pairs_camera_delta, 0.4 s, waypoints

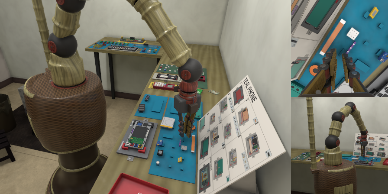R 162 144 814, 4 85 53, -92 24 -31, 13. Camera 577, 2 -86 -51

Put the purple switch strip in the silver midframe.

position x=-2 y=-4 z=-5 rotation rx=-0.1 ry=-25.8 rz=-14.8
